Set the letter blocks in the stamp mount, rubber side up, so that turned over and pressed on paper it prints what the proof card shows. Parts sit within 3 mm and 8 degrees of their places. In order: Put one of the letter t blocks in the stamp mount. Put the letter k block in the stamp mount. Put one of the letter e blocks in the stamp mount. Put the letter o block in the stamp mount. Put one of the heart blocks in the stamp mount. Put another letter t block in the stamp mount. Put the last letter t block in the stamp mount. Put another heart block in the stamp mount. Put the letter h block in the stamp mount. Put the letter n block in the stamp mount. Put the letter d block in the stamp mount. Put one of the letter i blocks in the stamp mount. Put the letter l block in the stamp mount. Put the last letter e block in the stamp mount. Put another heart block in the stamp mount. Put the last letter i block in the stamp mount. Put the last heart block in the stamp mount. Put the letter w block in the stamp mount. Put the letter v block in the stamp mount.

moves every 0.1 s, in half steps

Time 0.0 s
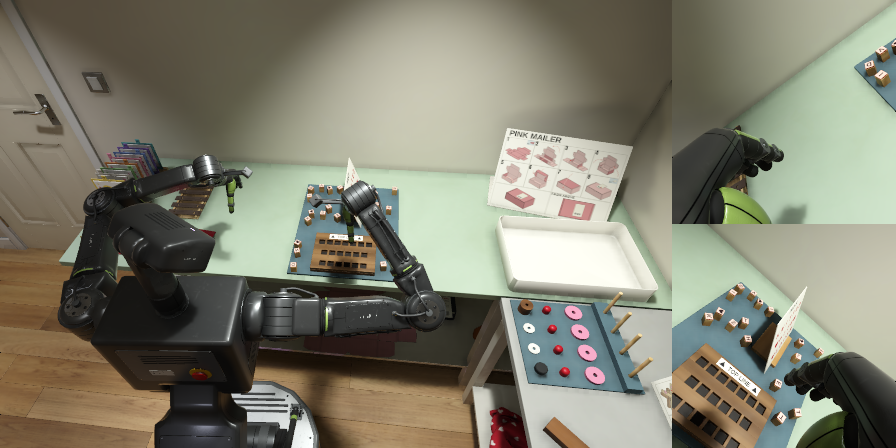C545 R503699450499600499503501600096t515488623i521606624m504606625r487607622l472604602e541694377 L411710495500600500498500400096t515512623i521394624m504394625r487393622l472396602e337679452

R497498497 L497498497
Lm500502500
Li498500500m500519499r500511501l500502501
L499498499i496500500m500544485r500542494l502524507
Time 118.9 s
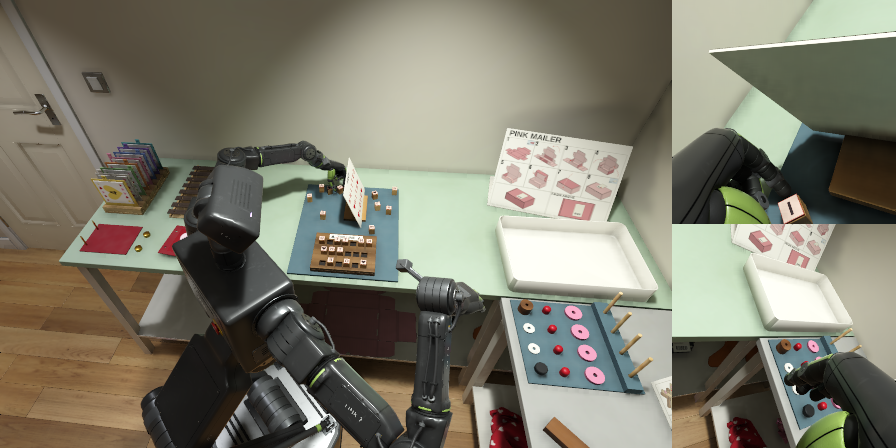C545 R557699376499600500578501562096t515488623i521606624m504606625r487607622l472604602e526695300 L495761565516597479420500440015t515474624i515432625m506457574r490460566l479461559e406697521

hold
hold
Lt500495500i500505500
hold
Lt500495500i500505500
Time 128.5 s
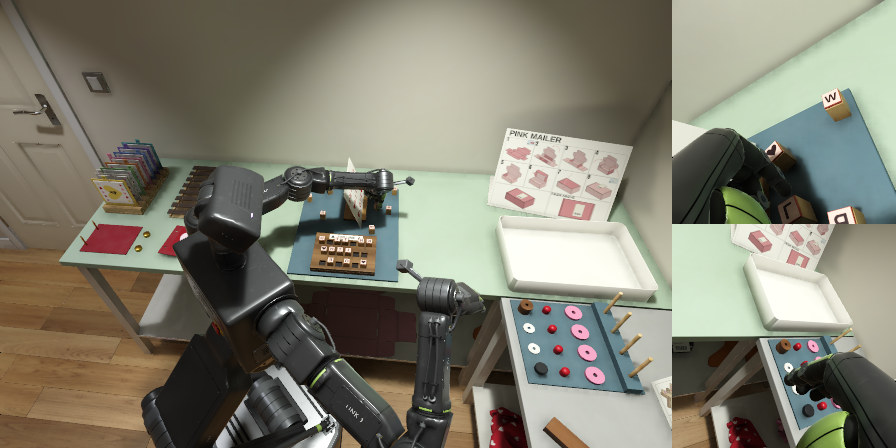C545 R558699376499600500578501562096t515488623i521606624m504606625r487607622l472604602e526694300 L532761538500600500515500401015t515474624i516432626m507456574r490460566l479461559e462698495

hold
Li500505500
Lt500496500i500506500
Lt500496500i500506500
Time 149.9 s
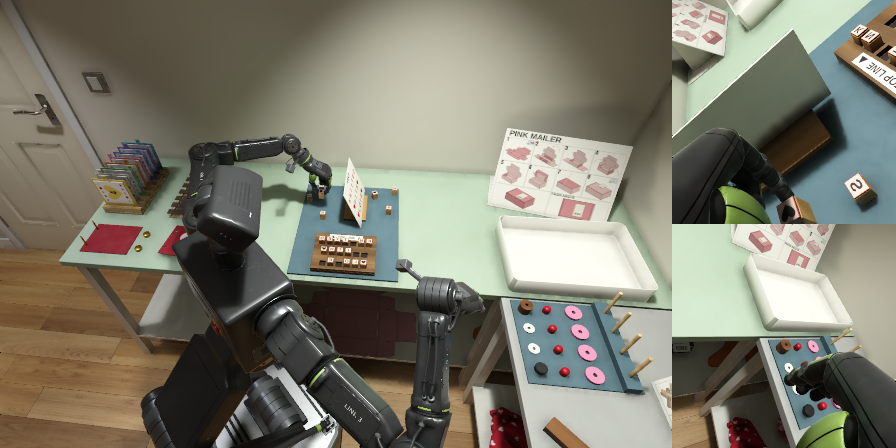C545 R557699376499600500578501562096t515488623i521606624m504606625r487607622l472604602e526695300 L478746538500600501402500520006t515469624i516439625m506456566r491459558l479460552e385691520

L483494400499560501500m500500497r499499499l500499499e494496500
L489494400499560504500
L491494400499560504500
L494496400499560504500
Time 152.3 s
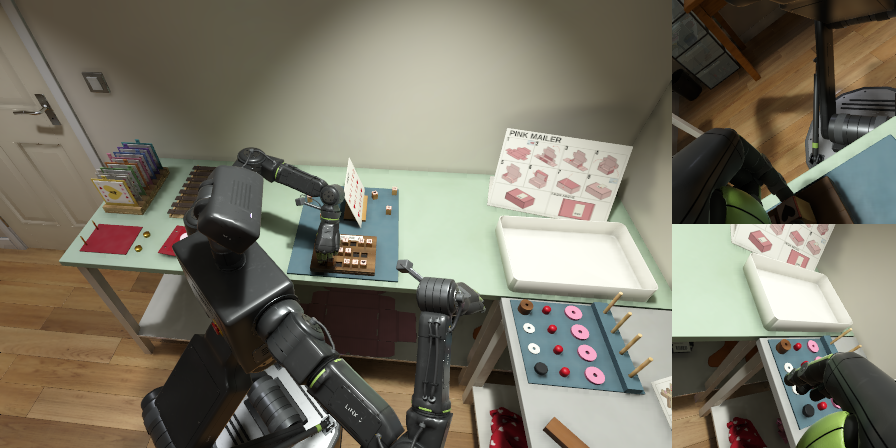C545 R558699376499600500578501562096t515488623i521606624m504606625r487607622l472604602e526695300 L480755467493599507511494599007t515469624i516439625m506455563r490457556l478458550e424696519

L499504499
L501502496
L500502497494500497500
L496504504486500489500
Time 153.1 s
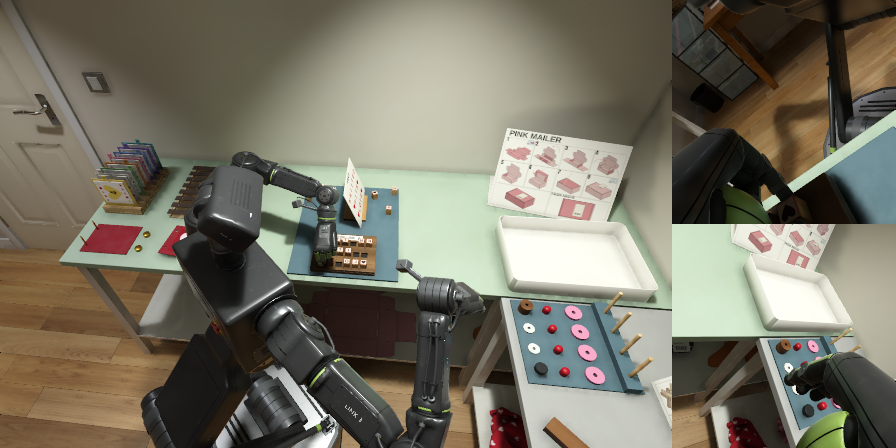C545 R558699376499600500578501562096t515488623i521606624m504606625r487607622l472604602e526695300 L480758467500600497511503599007t516469624i516439625m506455563r490457556l478458550e418700520

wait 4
L497500500
hold
hold
Lt500492498i501508498
Lt500499500i500501500
Lt500502500i500498500
Lt500504500i500496500
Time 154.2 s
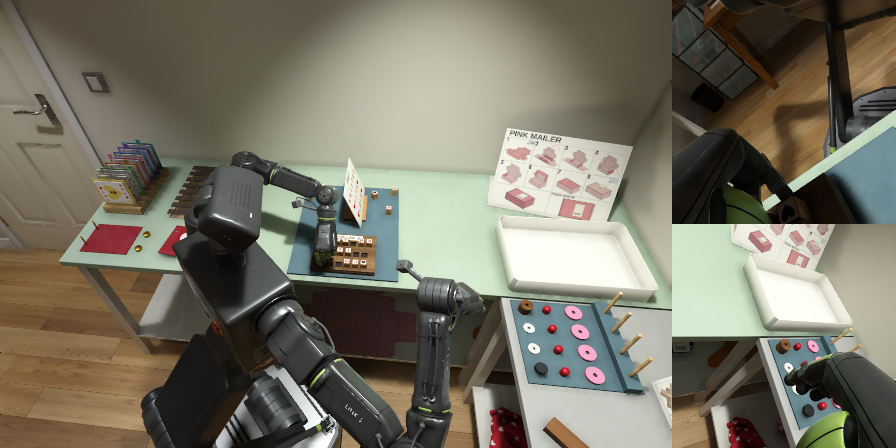C545 R558699376499600500578501562096t515488623i521606624m504606625r487607622l472604602e526695300 L480758467500600497511503599010t515471624i515438626m506455563r490457556l478458550e418700520

hold
L499500501
Li500497500m500499503r500501502l500501501
Lm500500505r500502506l501502505
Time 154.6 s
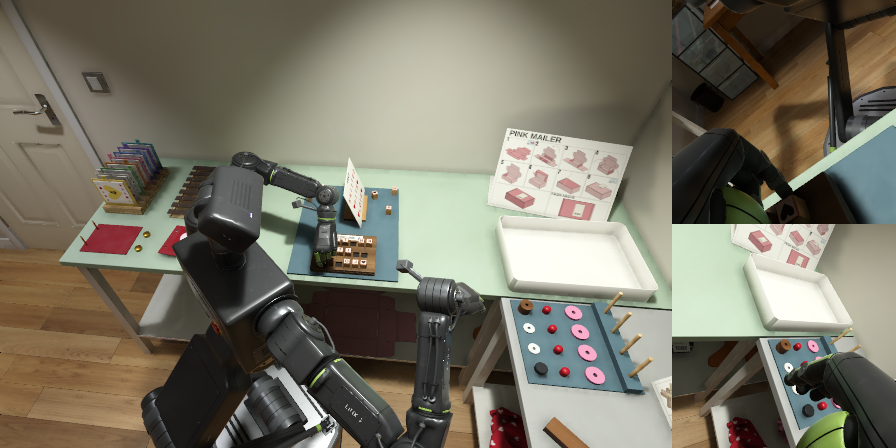C545 R558699376499600500578501562096t515488623i521606624m504606625r487607622l472604602e526695300 L480759467500600497511503599014t515473624i515434626m506455564r490458557l478459551e418700520

L497488500m500503506r500502504l500502504
L497464500m500502506r500503504l501502506e500476503
L495450514500492500500t500501501m500499504r500502503l500501504e487472504
L488456547501472501500m500499504r500501503l501500504e449478509
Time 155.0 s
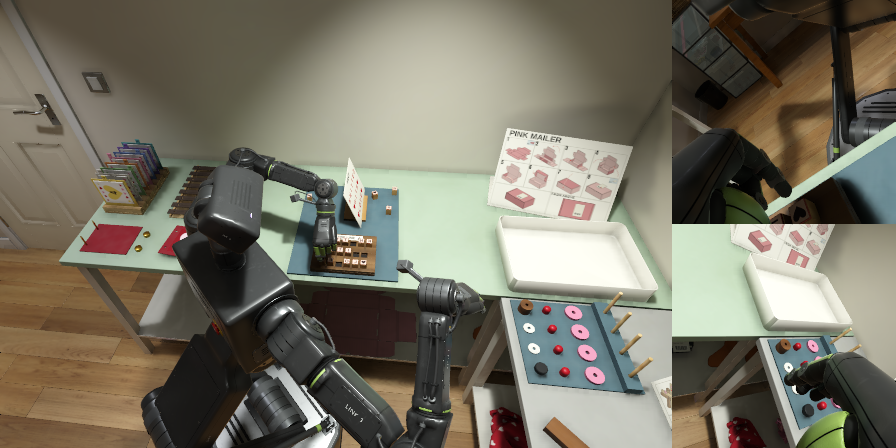C545 R558699376499600500579501562096t515488623i521606624m504606625r487607622l472604602e527695300 L479751470500600497506503600015t515474624i516432626m506456571r490461563l479461558e416697520

L484472577501454501500r500500502l500500502e424484510
L482486594500446500500m500500502r500500502e414488505
L479494599500442500500m500500502r500500502l500500501e417490500
L479498599501440501500
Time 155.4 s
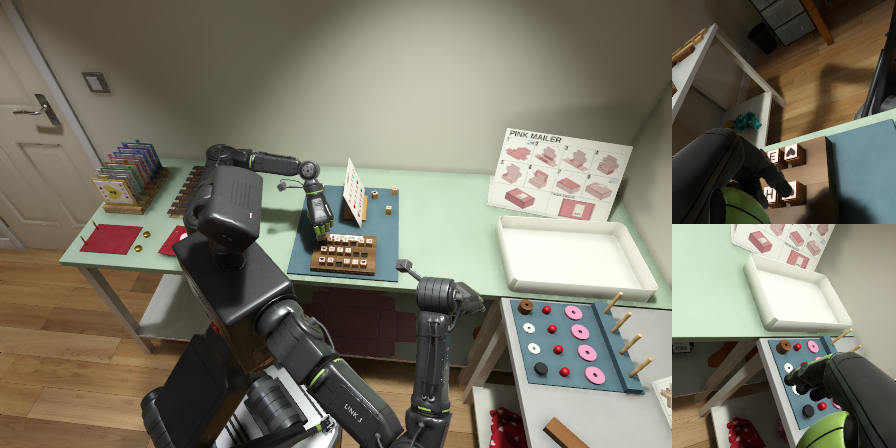C545 R557699376499600500578501562096t515488623i521606624m504606625r487607622l472604602e526694300 L475749490501600498464502593015t515474625i516432626m506456574r490461565l478461559e398694522

L480498598501442501500r500499501
L480498598501442501500
L482500599501440501500
L482502599501440501500
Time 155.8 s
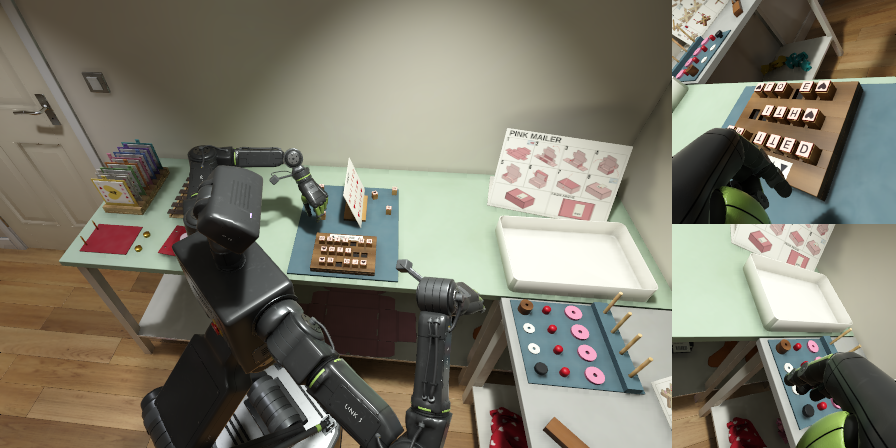C545 R558699376499600500578501562096t515488623i521606624m504606625r487607622l472604602e526694300 L472749510500600498431501572015t515474625i516432626m506456574r490460566l479461560e384693520

L482502599501442501500
L480502598503442500500
L482502596503442500500e472490492
L482502594501444501500
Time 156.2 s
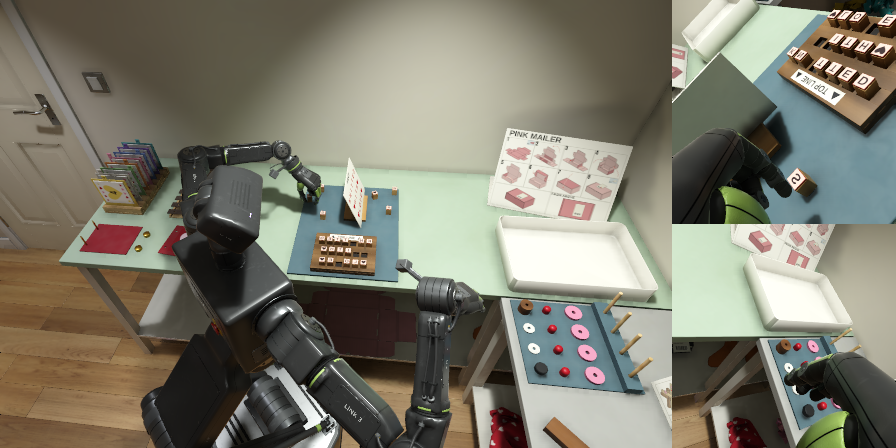C545 R557699376499600500578501562096t515488623i521606624m504606625r487607622l472604602e526694300 L468750532500600499406500535015t515474625i516432626m506456574r490460566l479461560e377692517

L483504587501448499500
L484510574501454499500
L490512560503464500500
L494514541501476501500
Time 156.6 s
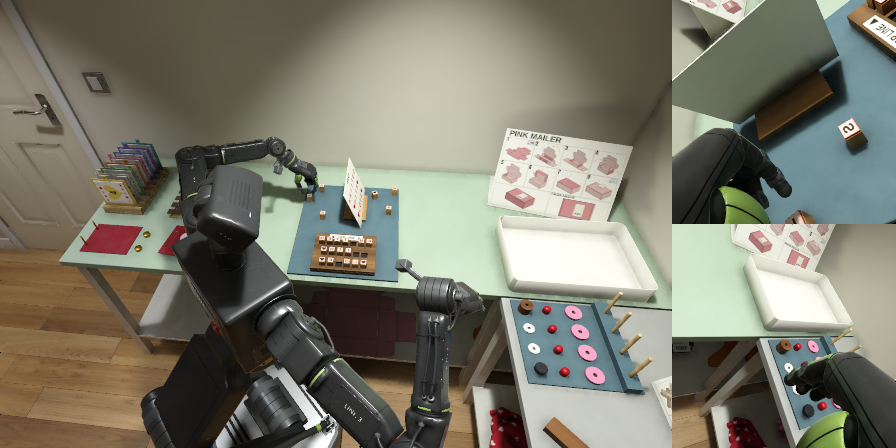C545 R557699376499600500578501562096t515488623i521606624m504606625r487607622l472604602e526695300 L465752550500600500400500499015t515474625i516432626m506456574r490460566l479461560e375692517

L495514526501484501500
L497508511
hold
hold
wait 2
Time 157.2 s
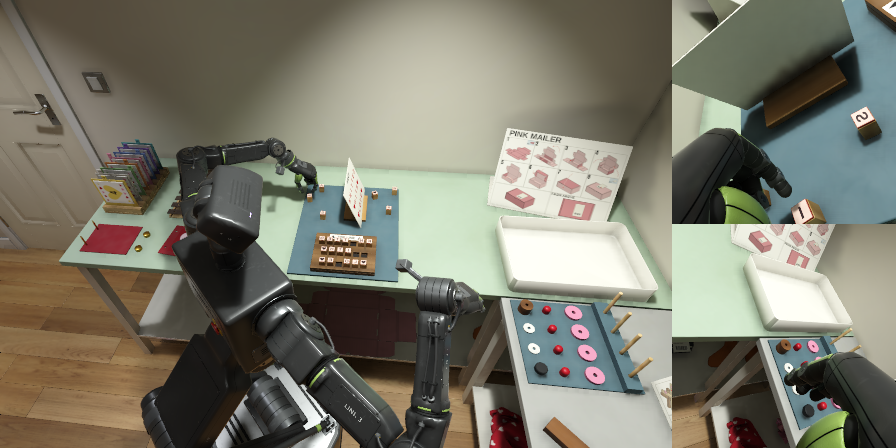C545 R557699376499600500578501562096t515488623i521606624m504606625r487607622l472604602e526695300 L464754552500600500400500494015t515474625i516432626m506456574r490460566l479461560e376693517

hold
L500496497
hold
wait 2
L503506503499498499500t500502500i500498500
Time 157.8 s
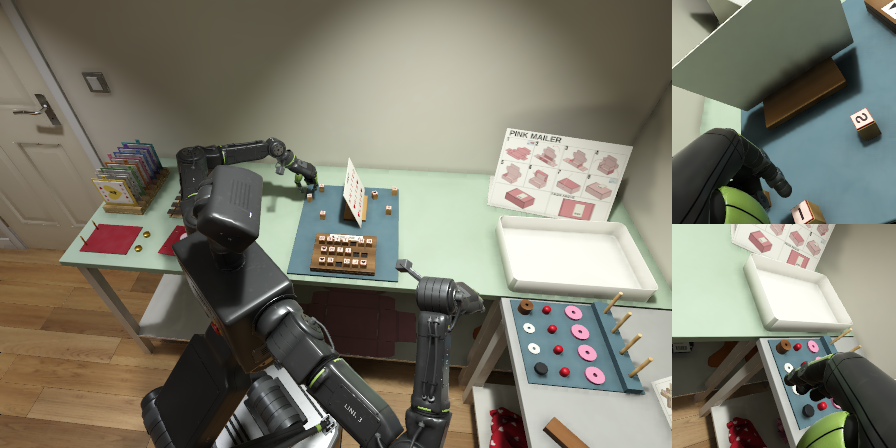C545 R557699376499600500578501562096t515488623i521606624m504606625r487607622l472604602e526694300 L464753552500600500400500494015t515474625i516432626m506456574r490460566l479461560e376692517

L506514506
L504520504500498500500
L501526501i499499500
L500526500
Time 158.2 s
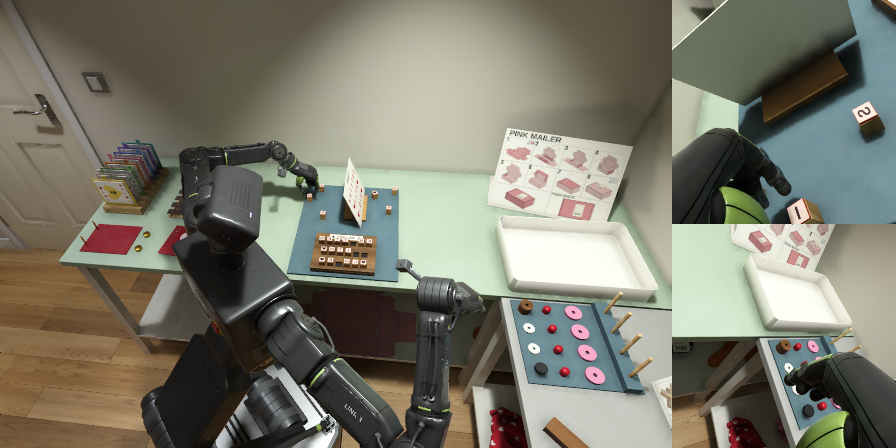C545 R557699376499600500578501562096t515488623i521606624m504606625r487607622l472604602e526695300 L465758553500600500400500492018t515476625i516430626m506456574r490460566l479461560e377694518

L500518500
L500510497
hold
hold
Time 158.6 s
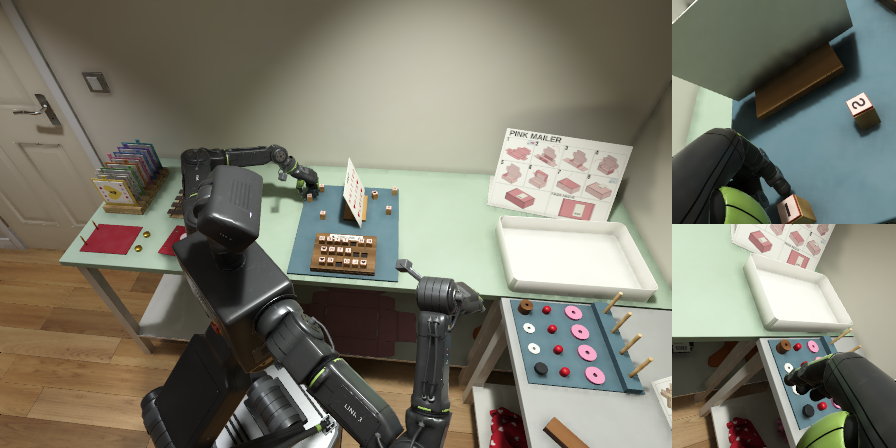C545 R557699376499600500578501562096t515488623i521606624m504606625r487607622l472604602e526695300 L465761552500600500400500492018t515476625i515430626m506456574r490460566l479461560e378695518

hold
Lt500493500i500506500
hold
Li500506500
Lt500495500i501506500
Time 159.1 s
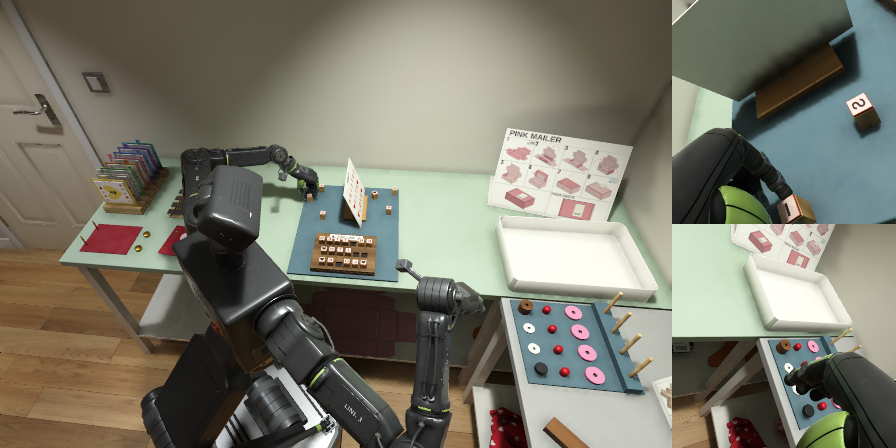C545 R557699376499600500578501562096t515488623i521606624m504606625r487607622l472604602e526695300 L465761552500600500400500492009t515470625i515436626m506456574r490460566l479461560e378695518

Lt500495500i501506500
Lt500497499i501503499
Lt500492497i501508497m500500498r500500499l500500499
Lt501487495i502513495m500500497r500500497l501500497
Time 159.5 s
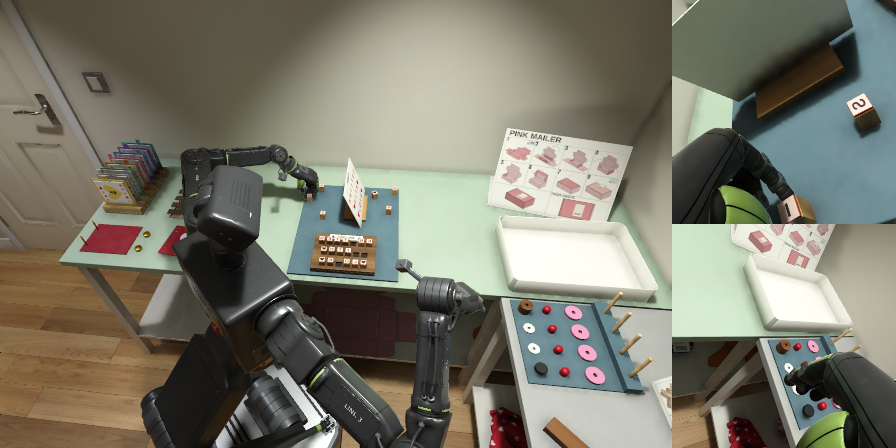C545 R557699376499600500578501562096t515488623i521606624m504606625r487607622l472604602e526695300 L465761552500600500400500492007t515469625i516438625m506456574r490460565l478461559e378695518

Lt501485495i502514495
Lm500500497r500500497
L500484500m500500497r500500497l501500497
L500460500t502486496m500500497
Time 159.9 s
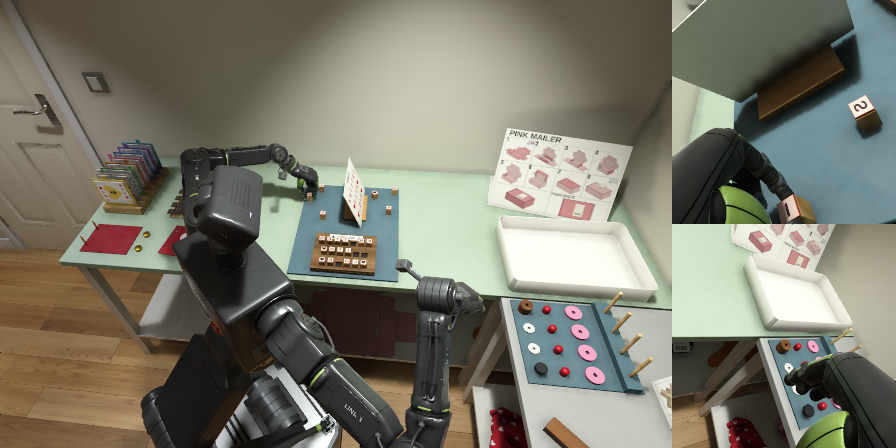C545 R557699376499600500578501562096t515488623i521606624m504606625r487607622l472604602e526695300 L465759553500600500400500492006t515468624i516438625m507456570r490460561l479461556e378694518

L498442484499494499500m500500497r500500497
L497438458497482500500m500500497r500500497l500500498
L496450432496470501500
L502470409496460501500m500500497r500499498l500500498
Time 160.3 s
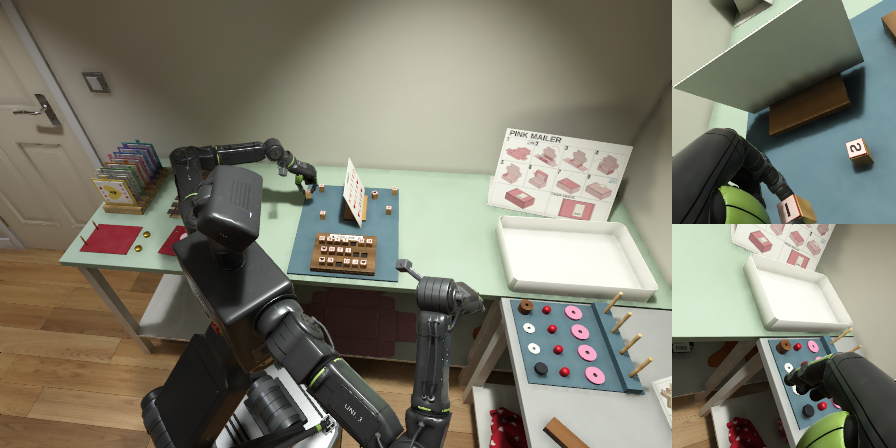C545 R557699376499600500578501562096t515488623i521606624m504606625r487607622l472604602e526694300 L465748542500600498403500476006t515468624i516439625m507456567r491460558l479461553e371691515

L508484399493454502500
L517490399493450502500
L528492402494448500500m500499498r499499499l500499499e526494514
L541492406494446500500e558494526
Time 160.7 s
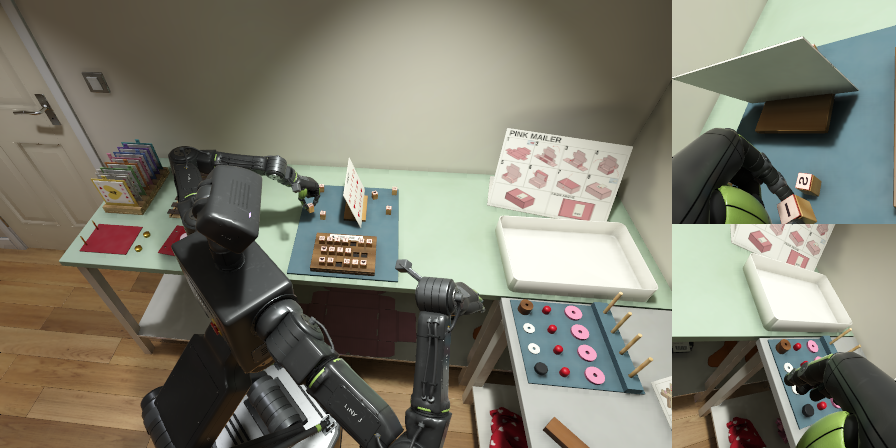C545 R557699376499600500579501562096t515488623i521606624m504606625r487607622l472604602e527695300 L470746519501600494418497443006t515468624i516439625m507455564r490459557l479460552e371690515

L550492412494444497500e594494533
L561494417496444499500m500500499r500499499l500499499e624496534
L568494424494444500500e650498526
L578498431494444500500e666500510
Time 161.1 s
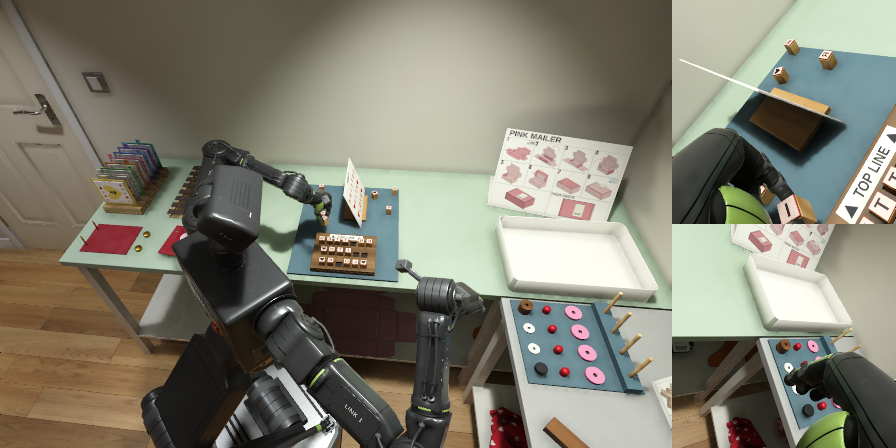C545 R557699376499600500578501562096t515488623i521606624m504606625r487607622l472604602e527695300 L484744502505600491449495414007t515468624i516439625m507455563r490458556l478459551e397690522

L585500438494446500500r500498499l500499500e667502492
L586502446496452501500e655506475
L581508456497456500500e634510466
L567520468497466500500
